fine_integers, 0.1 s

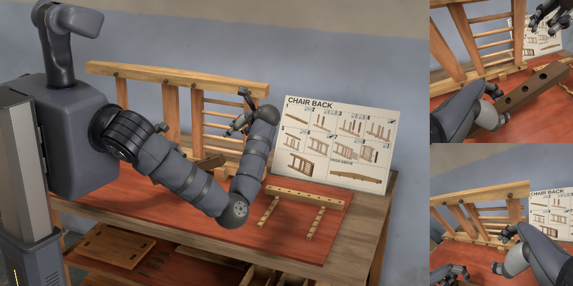R 547 -159 277, -20 74 -65, 96 27 0, 48, tips 15 15 124, 24 78 125, 6 78 126, -10 40 66, -21 39 60. L 427 -43 142, 13 -46 -88, -96 -28 0, 25, tips 15 -27 124, 23 -68 125, 5 -67 125, -10 -42 56, -22 -42 51. Base. Camera -703 -1148 1000, 69 58 -43, 64 -77 -1
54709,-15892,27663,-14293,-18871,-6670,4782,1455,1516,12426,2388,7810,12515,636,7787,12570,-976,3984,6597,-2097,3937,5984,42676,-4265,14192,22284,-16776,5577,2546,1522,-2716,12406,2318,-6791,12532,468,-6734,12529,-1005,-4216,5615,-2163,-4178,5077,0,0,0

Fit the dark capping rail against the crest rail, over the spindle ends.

54696,-15928,27596,-14285,-18866,-6665,4799,1466,1568,12424,2387,7828,12517,678,7846,12569,-981,3976,6583,-2120,3952,5964,44246,-5227,15029,21162,-15930,7218,1049,1822,-6616,10506,2089,-4631,11796,492,-4613,11601,-1017,-4238,5594,-2120,-4180,5068,2,-1,-3
